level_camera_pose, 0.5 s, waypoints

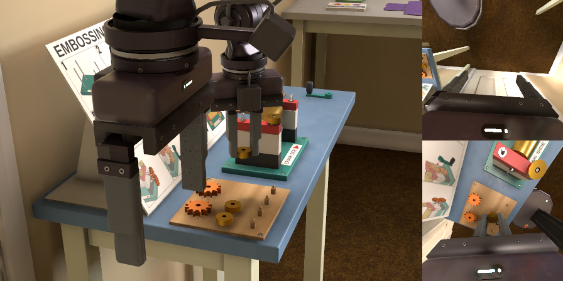R 42 391 894, 0 100 0, 98 0 18, 23. L -43 242 434, 0 100 0, -36 0 -93, 110. Base. Camera 484, -1 39 92, 100 2 0
R510598473500600500598500518023 L489560359500600500464500407110 B500500500

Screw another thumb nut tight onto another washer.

R518586490500600500554500584015
